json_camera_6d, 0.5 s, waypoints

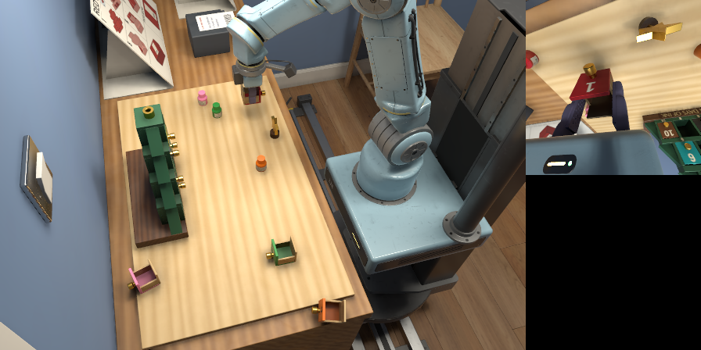R -27 -192 1134, 0 62 79, 21 77 -60, 39. Camera 1678, 0 -61 -79
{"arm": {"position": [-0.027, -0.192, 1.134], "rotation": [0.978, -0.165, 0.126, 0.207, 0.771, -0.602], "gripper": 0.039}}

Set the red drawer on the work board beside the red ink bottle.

{"arm": {"position": [-0.023, -0.204, 1.196], "rotation": [0.966, -0.206, 0.155, 0.257, 0.764, -0.592], "gripper": 0.035}}
